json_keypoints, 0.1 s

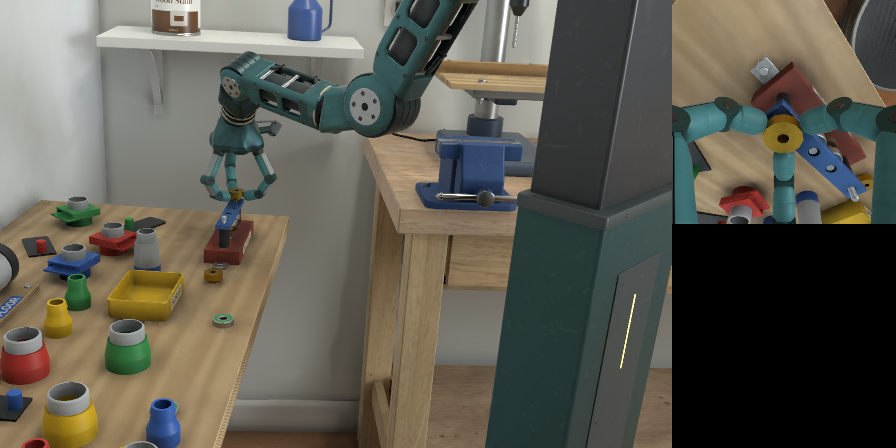R 548 27 71, 0 0 -100, -88 48 0, 30, tips 0 -24 135, 20 11 136, -20 12 136. Base. Camera -500 880 501, 64 -69 -33, -72 -70 6
{"arm": {"points": [548.6, 26.5, 190.8, 570.1, 14.9, 70.7, 526.2, 38.8, 70.9], "thumb": [0.0, -23.6, 135.1], "index": [19.9, 11.5, 135.7], "middle": [-20.1, 11.6, 135.7]}, "base": [0.0, 0.0, 0.000]}

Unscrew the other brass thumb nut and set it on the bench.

{"arm": {"points": [549.4, 26.2, 191.7, 563.8, 4.1, 71.6, 534.5, 49.3, 71.8], "thumb": [0.0, -25.1, 134.6], "index": [21.2, 12.1, 135.3], "middle": [-21.9, 11.9, 135.2]}, "base": [0.3, 0.0, 0.000]}
